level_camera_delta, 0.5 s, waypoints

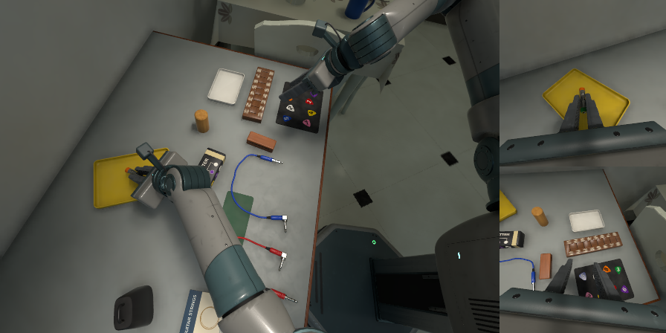R 162 513 490, -40 87 28, 56 -1 83, 50. L -251 603 247, -66 67 34, 46 0 89, 15. Camera 1388, 8 90 42, 100 -9 0

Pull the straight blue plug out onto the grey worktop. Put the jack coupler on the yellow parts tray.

R500500500 L491505503500500500485
